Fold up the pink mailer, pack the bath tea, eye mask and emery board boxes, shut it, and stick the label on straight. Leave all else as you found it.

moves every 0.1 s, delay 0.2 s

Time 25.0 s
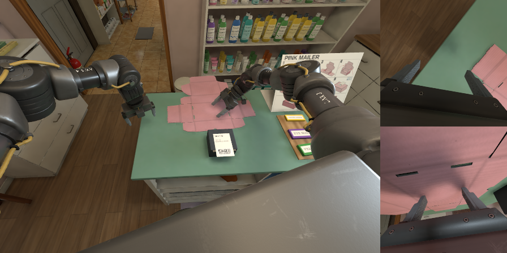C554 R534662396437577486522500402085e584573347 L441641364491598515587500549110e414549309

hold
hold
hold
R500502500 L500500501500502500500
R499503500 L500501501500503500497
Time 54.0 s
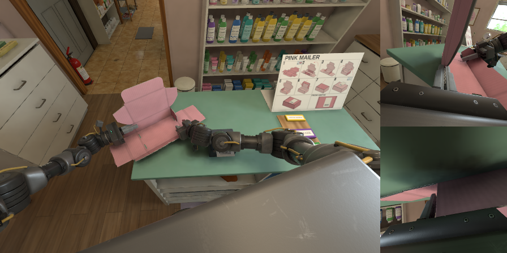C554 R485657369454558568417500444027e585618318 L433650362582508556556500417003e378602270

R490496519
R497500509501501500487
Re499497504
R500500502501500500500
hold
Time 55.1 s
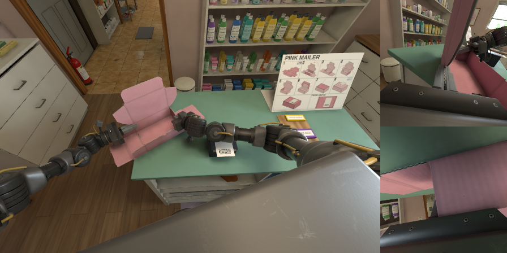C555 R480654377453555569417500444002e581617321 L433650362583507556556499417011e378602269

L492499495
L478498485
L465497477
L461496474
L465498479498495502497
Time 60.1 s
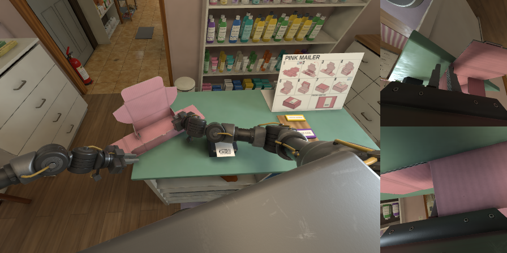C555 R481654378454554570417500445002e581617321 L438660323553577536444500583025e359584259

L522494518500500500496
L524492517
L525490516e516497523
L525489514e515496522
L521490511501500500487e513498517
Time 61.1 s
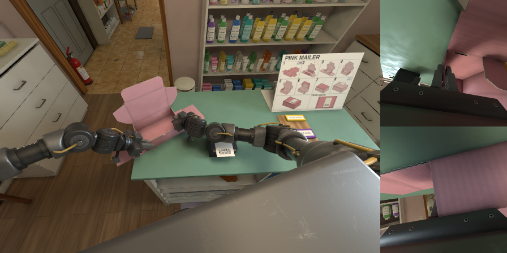C555 R480654377453555570417500444002e581617321 L454655337552577537443499582007e370584274

L501500499
hold
hold
L501500499499502499519
hold
hold
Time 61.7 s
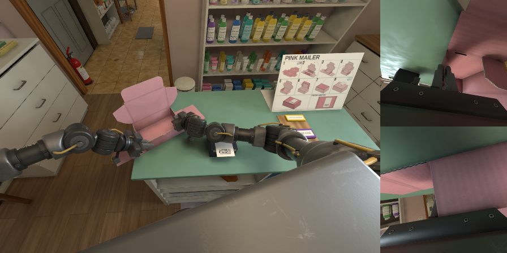C555 R480654377453555570417500444002e581617321 L454655337552577537443499582007e370585274

hold
L494493497
L484478490
L475470485499496498500
L471475485497490493500
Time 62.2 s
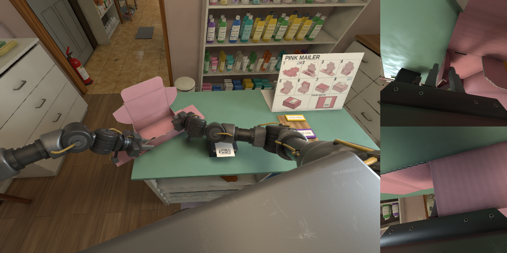C555 R480654377453554570417500444002e581617321 L452651334553576536444500583026e367582272

L471484489496483487496
L472492492494477482500e477505457
L473497493493473480491
L472499494493472480500
L471499494493471479495
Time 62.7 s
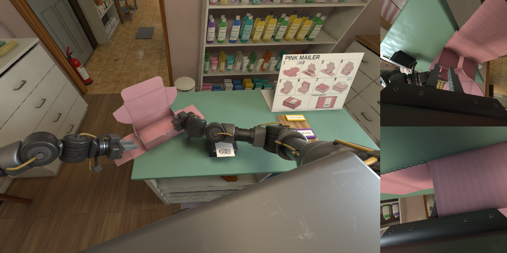C555 R480654377453554570417500444002e581617321 L436643328556565550421526555017e355581252

L472500495494472479500
L471503496494472479497
L467506497494472479500
L462511498493472480500e497505470
L458517500493472480500e499505475
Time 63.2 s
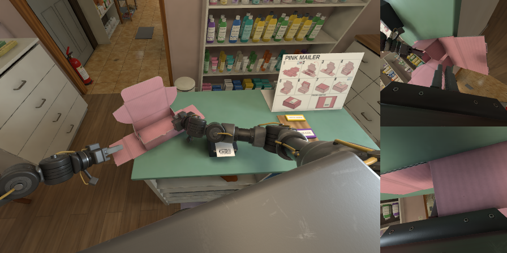C555 R480654377453554570417500444002e581617321 L419644326547553570421561507008e350586232

R500499501499500501500 L456520501494471479492e501508479
R501495501498500503500 L456521501494471479500
R503492501497500505500 L464517501495477484500
R503490501496500506500 L481509501497488492500
R503490502495500507500 L501502503499496498500
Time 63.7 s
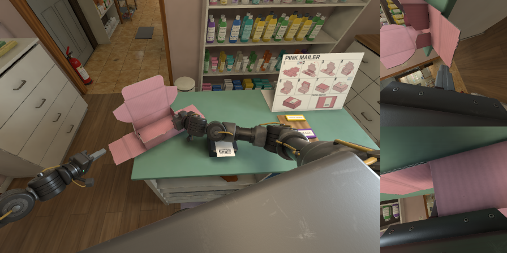C555 R481652378451554568417494444002e583617321 L399654327529549583452582469000e351589221

R503490502496500507500 L517499511
R503493502497500505500 L526499517
L528498519
R500500500500500500500 L524494516
R498504498502500497500 L515487510
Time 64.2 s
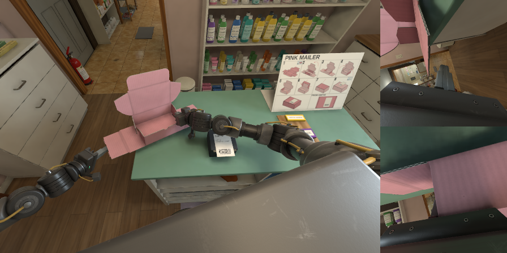C555 R482648378447554565418485445002e586616320 L408653333528549583452582468000e354595227

R497507498503500495500 L510481506
R497508498504500494500 L510478506e497491509
R498509498504500494500 L513478508
R498510499505500494500 L516478511
R499508499504500494500 L518481512500500500510
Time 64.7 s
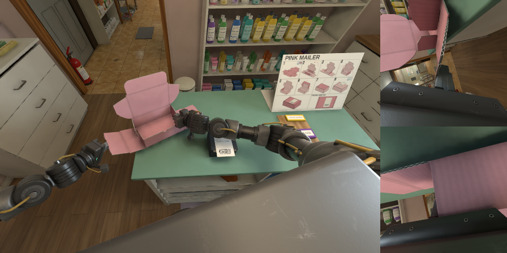C555 R481652378450554568417493444002e583617320 L414644337528549583452582468000e354593233

R499504499 L520481513500500500507
L519485514499500501513
L521489514498500502500
L522493515498500503521
L522499515498500504500e512501529
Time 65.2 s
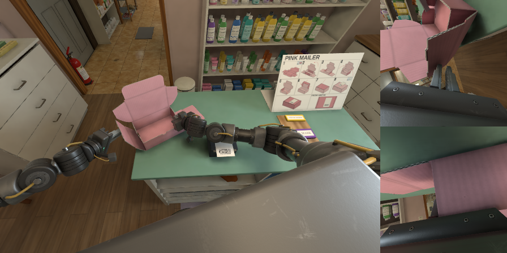C555 R480654377453554570417499444002e581618320 L424636344527550582451581467013e357594244

L522505515496500505522
L521510514495500507500
L518515512493500510519
L514521509491501513500
L511523507490501515506
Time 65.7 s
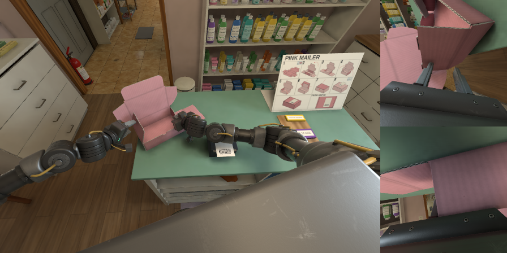C555 R480654377453554570417499444002e582618320 L435640351520559578442572461062e365595260

L508527505488500516500
L505527503487500518491
L502525502487500519500e538508532
L500522500487500519477e543517526
L497519497487499519500e546518523
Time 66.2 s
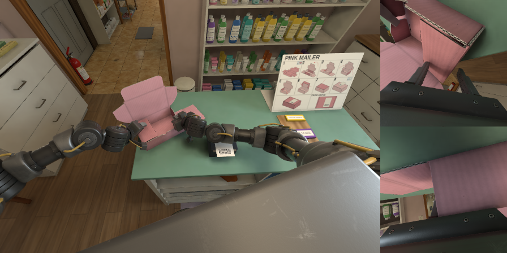C555 R480654377453554570417500444002e581618320 L438652354500576565425543450062e380595277

L497515497489500515500e540517516
L498509498493500508500e528521501
Le519527489
Le517529484
Le517529483
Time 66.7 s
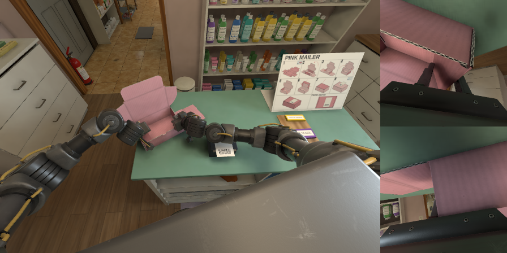C555 R480654377453554570417500444002e581618320 L438657353484583553418519445046e397606281

Le518527483
Le518525483
Le517523482
Le515521482
L498501499e513518483
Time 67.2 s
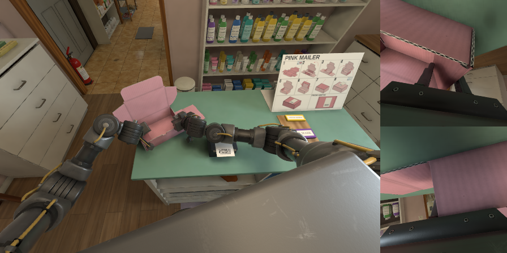C555 R480654377453554570417500444002e581618320 L438657353484584553419519445046e406619273

Le510516484
Le508514484
L498501499500500501481e506511486
L496503497496500506500e511507495
L493504495493500512463e517502504
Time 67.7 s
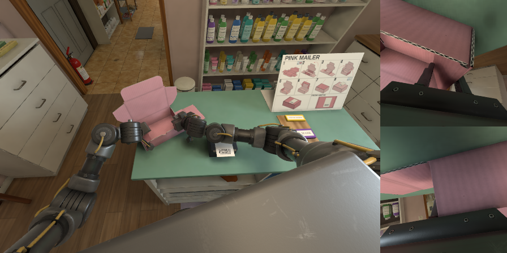C555 R480654377453554570417500444002e581618320 L438657353484584553418519445046e412627265

L492501495493499512500e517501506
L493497496495499508500e515501504
L494497497496500505500e511501501
R501501501500500499500 L495496498
L497496499499500502500
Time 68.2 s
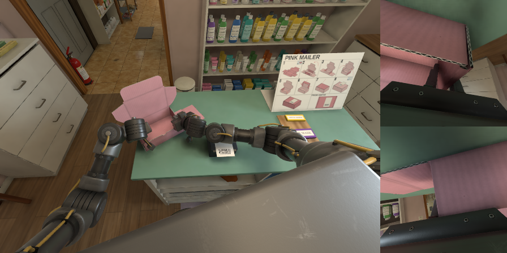C555 R480654377453554570417499444002e581618320 L435657352472585545417502444020e420628267

L498496499
L499497500
R501501500
L499499500500500501497
hold
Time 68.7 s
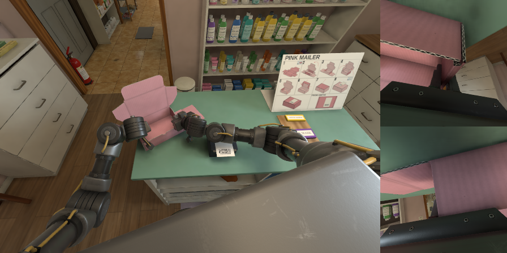C555 R480654377453554569417499444002e581618320 L435655351471585544417500444011e422628267

hold
hold
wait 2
L500511500500500500496
L500521499
L498522499
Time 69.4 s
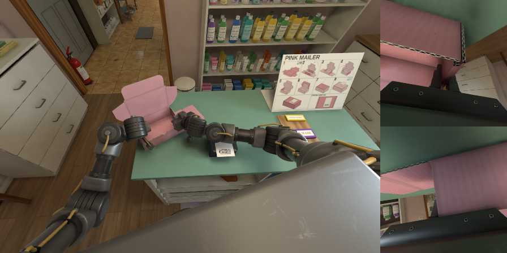C555 R480654377453554570417499444002e581618320 L435656351470585544417500444010e420628267

L498520498
L498518499499499500503
L498517499499499500497
hold
L497514499500500500495
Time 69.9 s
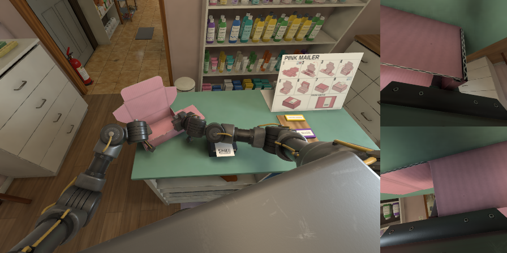C554 R480654378454554570417500445002e580618321 L434661352471585544417500444012e415626269

hold
hold
L497513500501500502497
hold
hold
